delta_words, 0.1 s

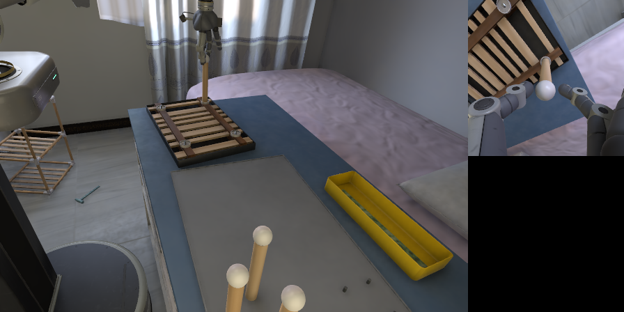R -95 345 1191, 0 100 0, 21 0 98, 41, tips 0 -33 176, 30 124 157, 0 31 178, -30 123 158. Base. Camera 1366, 4 57 82, 100 -7 0

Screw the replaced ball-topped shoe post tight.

R near 1 ccw 25 open 1t500499500i500500500m500501500r500501499 B500500500
